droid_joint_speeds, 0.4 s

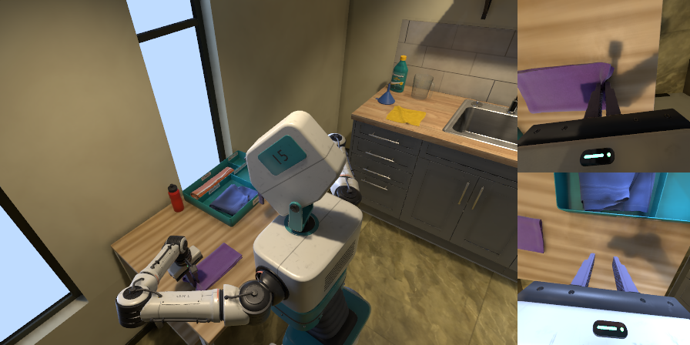R joints 99 55 -93 107 -82 90 51, 442 -249 142, 0 5 -100, 0 -100 -5, 43. L joints 98 46 -115 106 92 -66 -122, 443 206 17, 1 -7 -100, -1 100 -7, 8. Torso joints 330. Base. Camera -289 524 1132, 55 -56 -62, -75 -66 -7

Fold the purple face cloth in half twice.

[0.00, 0.00, 0.00, 0.00, 0.00, 0.00, 0.00, 0.67, 0.00, -0.01, 0.00, 0.02, -0.02, 0.01, 0.03, 0.95, 0.000, 0.000, 0.000, 0.000]
